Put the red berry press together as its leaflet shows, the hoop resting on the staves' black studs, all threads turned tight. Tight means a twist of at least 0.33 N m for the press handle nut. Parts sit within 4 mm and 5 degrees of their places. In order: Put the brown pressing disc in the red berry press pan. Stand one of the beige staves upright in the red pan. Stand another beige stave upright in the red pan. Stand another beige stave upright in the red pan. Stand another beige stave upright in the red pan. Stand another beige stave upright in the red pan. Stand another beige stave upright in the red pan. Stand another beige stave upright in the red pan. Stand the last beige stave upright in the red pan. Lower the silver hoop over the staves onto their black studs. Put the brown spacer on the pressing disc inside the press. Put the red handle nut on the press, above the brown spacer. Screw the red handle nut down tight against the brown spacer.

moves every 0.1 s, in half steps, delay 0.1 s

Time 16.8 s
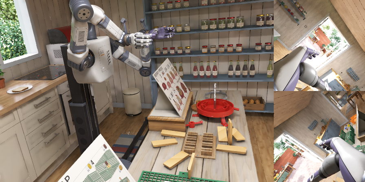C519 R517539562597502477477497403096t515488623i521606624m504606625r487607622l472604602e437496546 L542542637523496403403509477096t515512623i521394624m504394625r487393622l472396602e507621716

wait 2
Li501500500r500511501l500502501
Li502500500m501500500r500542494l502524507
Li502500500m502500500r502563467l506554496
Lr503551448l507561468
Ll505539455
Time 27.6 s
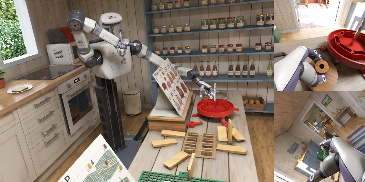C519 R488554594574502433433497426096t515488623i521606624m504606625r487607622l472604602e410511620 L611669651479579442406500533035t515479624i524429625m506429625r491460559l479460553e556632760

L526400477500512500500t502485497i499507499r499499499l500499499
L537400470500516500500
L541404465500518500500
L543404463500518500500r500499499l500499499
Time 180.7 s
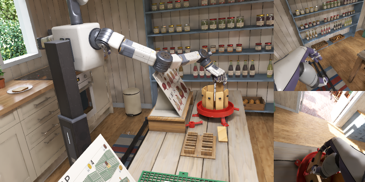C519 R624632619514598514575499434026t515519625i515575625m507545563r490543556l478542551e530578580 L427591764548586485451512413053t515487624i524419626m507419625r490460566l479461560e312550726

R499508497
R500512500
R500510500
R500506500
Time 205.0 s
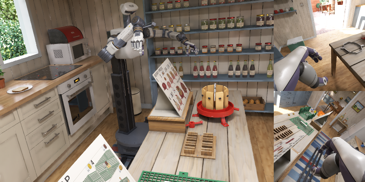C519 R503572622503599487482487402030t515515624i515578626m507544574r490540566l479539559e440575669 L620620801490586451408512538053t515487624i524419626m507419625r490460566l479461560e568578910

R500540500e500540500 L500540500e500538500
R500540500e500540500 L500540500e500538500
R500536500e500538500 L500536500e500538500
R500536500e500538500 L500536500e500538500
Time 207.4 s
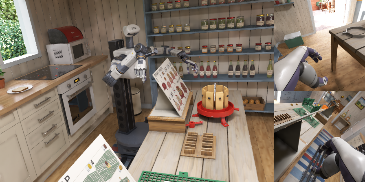C519 R502615622503599487482487402030t515515624i515578626m507544574r490540566l479539559e441620669 L620663801490586451408512538053t515487624i524419626m507419625r490460566l479461560e568623911

R500478500500498500500t500502500i500497500e496480499 L505500491t500497500i500502500m500502500
R500448500500494500500t500505500i500494500e497456497 L509500480501502498500i500504500m500504500
R500416500499492502500 L512500470501502496500t500494500i500503500m500503500r500500499l500500499
R505402504499490502500t500505500i500495500 L511502466501502496500t500496500i500504500m500504500r499500500l501500500
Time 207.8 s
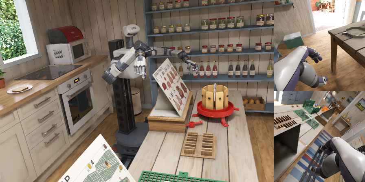C519 R502608622503599487485487402026t515518624i515574626m507544574r490540566l479539559e441616669 L621663798491587451409513539048t515485624i524422626m506422625r490460566l479461560e569627909

R524396510497486501500t500504500e525414502 L515502459501502496500t500496500i500505500m500505500
R543402516497482501500i500495499e532416506 L517500453504502495500t500496500i500505500m500505500
R569428526497480503500i500499500e553440506 L518500449504504495500t500496500i500505500m500505500
R594456536497480503500e573462506 L519502445502504494500t499500500i500501500m500501500r501500500
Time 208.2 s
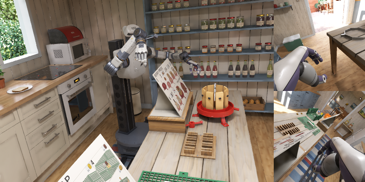C519 R508587624503599486496486401019t515523624i515569625m507544574r490540566l479539559e447600669 L624663789493588453410515541038t515480625i524427626m506427625r490460566l479461560e574639900

R607478540497480503500e577476508 L522502444502504494500t500494499i500504499m500503499r501500499l500500499
R609486541497480501500e576480512 L520500443502502494500t500498500i500501500m500501500r501500500l500499500
R609492541497480501500e573482515 L519498445502502494500t500495499i500503499m500502499r500500499l500500499
R608496543497480501500 L518500445502504492500t500501500i500499500m500499500r499500500l500500501
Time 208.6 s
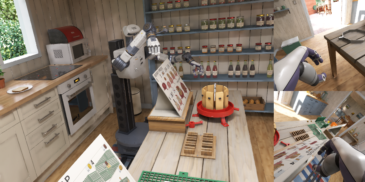C519 R530582632503599485510484402019t515523624i515571626m507544574r490540566l479539559e462593671 L628664778495589454412517543031t515476624i524430625m506430625r491460566l479461559e580647887

R610502543497480501500 L520500443502504492500m500500501
R609510541497480501500 L520502443502502494500r500500501
R605518540497480501500 L521500446502502494500
R605524540497480501500 L519500447502504494500
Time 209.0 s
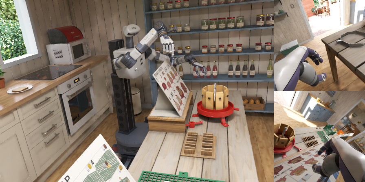C519 R553583641503599483525483405019t515523624i515571626m507544574r490540566l479539559e478591675 L633664766497590456413520546032t515477624i524430625m506430626r490460566l479461560e584651874

R603534539496478501500 L519500445502504494500
R601540538496478501500e551510525 L519500445502502494500
R597546537498480499500e553512525 L519500445502502494500
R597552537498480499500e552516527 L518500445502502494500
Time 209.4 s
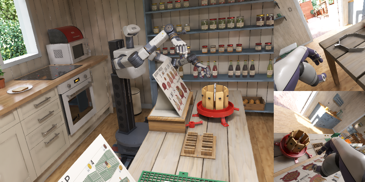C519 R575590650505598482539481410019t515523624i515571626m507544574r490540566l479539559e491592681 L637664755500591458416522549032t515477624i524430625m506430626r490460566l479461560e587653862

R595558537496480501500 L519500445501502492500
R592562535496480501500 L519502445501504492500
R590564535498480499500 L521500446502504494500
R590566535498480499500 L519500445502502494500
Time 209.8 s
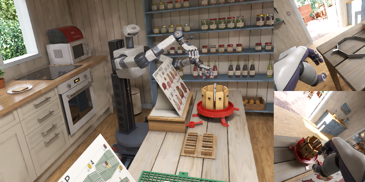C519 R594602657507598481552480417019t515523624i515571626m507544574r490540566l479539559e502596687 L642664743503591458418526551032t515477624i524430625m506430626r490460566l479461560e589652851

R590566535496482499500 L519500445502502494500
R588568534496482499500 L519500445502502494500
R582574532496480499500 L519498445500502494500
R569584526496480501500 L519500447500502494500
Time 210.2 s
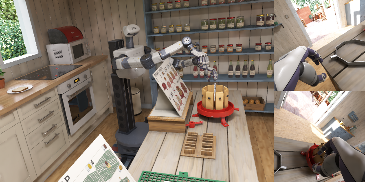C519 R613617665509598480563479425019t515523624i515571626m507544574r490540566l479539559e513601696 L646664732505591460420528553032t515477624i524430625m506430626r490460566l479461560e590650838

R547598517496484499500 L519500445500502494500
R526608510496486499500e496556492 L519500445502502492500
R510614503498488499500e485562483 L517502447502502492500
R503616499498488499500e481564481 L516502449500502494500
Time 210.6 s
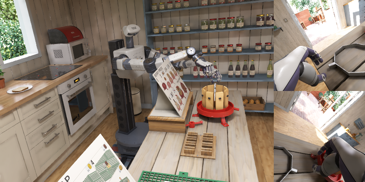C519 R622637668511597478571477434019t515523624i515571626m507544574r490540566l479539559e517611701 L650664721509591461422531555032t515477624i524430625m506430626r490460566l479461560e589647826

R500614500498488499500e484560484 L515506459499502496500
R500610500498488499500 L513510466501502496500
R500590500500490500500 L507514479501502496500
R498570499500494500500 L503518490
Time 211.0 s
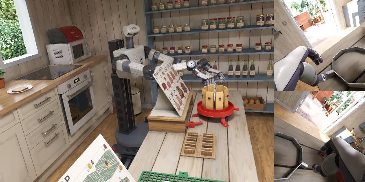C519 R622661668513597478577476440019t515523624i515571626m507544574r490540566l479539559e514623698 L653665712511591461424533556032t515477624i524430625m506430626r490460566l479461560e588643816

R500536500 L502512501
R499514502 L500504500
hold
hold
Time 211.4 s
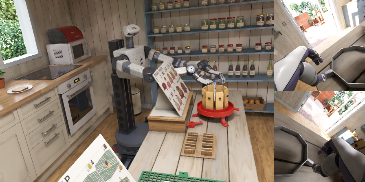C519 R622668668514597478578476442019t515523624i515571626m507544574r490540566l479539559e513628698 L654668712512591461425534556032t515477624i524430625m506430626r490460566l479461560e587643815

R501514496 L501514496
R504528495500498500500 L502528492
R504536495 L503538490
R504536493 L501536490
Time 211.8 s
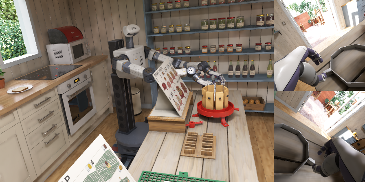C519 R622672668514597479578476442019t515523624i515571626m507544574r490540566l479539559e513630699 L654671711512591461425534556032t515477624i524430625m506430626r490460566l479461560e586643813

R502536494 L501536490
R501534496t500505500i500494500 L501532490t500496500i500504500m500506499
R502528494 L502528492
R503520497t500505500i500493500 L502520494t500496500i500504500m500506499
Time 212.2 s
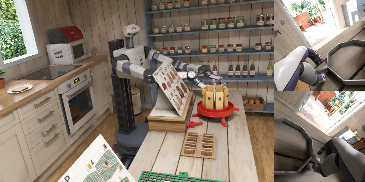C519 R623679666514597479578476442015t515525624i515568626m507544574r490540566l479539559e514632701 L654678709512591461425534556028t515475624i524432625m506433625r490460566l479461560e584645810

R503510499t499505500i500493500 L501512498t500497500i500504500m500505500
R500504500t500504500i501493500 Lt500497500i500504500m500504500
R500506500t500504500i500497499 Lt500497500i500504500m500504500
Rt500504500i500499499 L503502499t500497500i500504500m500499500
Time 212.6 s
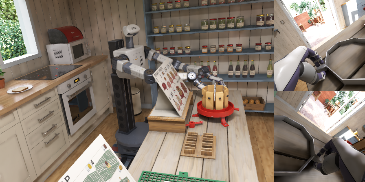C519 R623681666514597479578476442006t515531624i516561626m507544574r490540566l479539559e515633703 L654680708512591461425534556018t515471624i524437625m506438625r490460566l479461560e583645809

Rt501504500 Lt500497500i500504500
Rt501500500i500499500 L501502498t499497500i500504500m500498500
R501506498t501507498i501491498m500500499r500500499l500500499 Lt499501500i500501500
Rt502513495i503484494m500500497r500500497l500500497 L500504500t500494498i499503499m500504499r500500499l500500499
Rt502519493i503480492l501500497 Lt501486496i498506498m499507498r500500497l501500497
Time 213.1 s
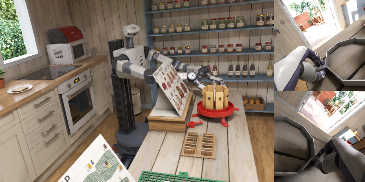C519 R623681666514597479578476442004t515533624i515561626m507544574r490540566l479539559e515633703 L654680708512591461425534556015t515469624i524440626m506437625r490460566l479461560e583645808

Rm500500497r500500497 Lt502481494i498509497m499509497
Ri503482493m500500497r500500497l501501498 Lr500500497l501500497
Rm500500497l500500498 Li499511496m500508496r500500497l501500497
Rm500500497r500500497l500500498 Lr500500497
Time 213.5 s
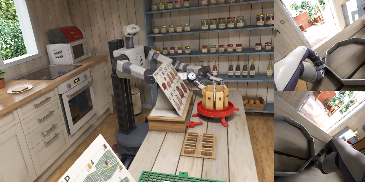C519 R623681666514597479578476442001t515535624i516558625m507544569r490540561l479540555e515633703 L654681708512591461425534556010t515465623i523440625m506441625r490460562l479461556e583645808

Rm500500497r500500497l500500498 Lr500500497l500500498
L503502499r500500497l500500498
Rm500500497r500501498l500501498
Lm499508497r500499497l500499498
Rm500500497r500501498
hold
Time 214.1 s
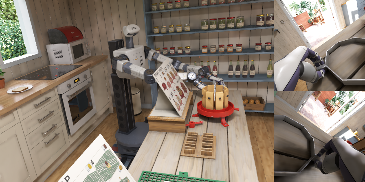C519 R623681666514597479578476442001t515535624i516558625m507544565r490541558l479541552e515633703 L655681708512591461425534556010t516466624i524440625m506441624r491460558l479460553e583645808

Rm500501498r499501499l500501499 Lr499499499l500499499
R500490500 L502488501
R502468501501500498500 L502466501
R507438504503500497500r500502499 L508436507498500499500r500498499l500499499e519476519
R510414514506498495500 L513416519496500501500
